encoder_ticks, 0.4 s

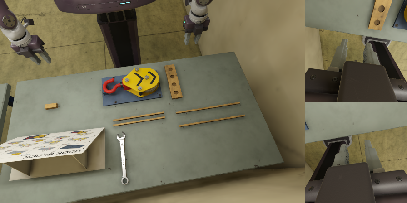R joints 33 -1 66 101 0 15 -34, 273 -328 206, -1 1 -100, 1 -100 -1, 35. L joints 36 39 2 139 38 0 -75, 279 346 215, 1 1 -100, -2 -100 -1, 35. Torso joints 915. Base. Camera 812 81 816, -39 6 -92, 16 99 0
2428,2036,2795,3199,2053,2214,1657,35,2455,2488,2072,3626,2479,2046,1199,35,915,0,0,2048

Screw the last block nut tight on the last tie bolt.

done
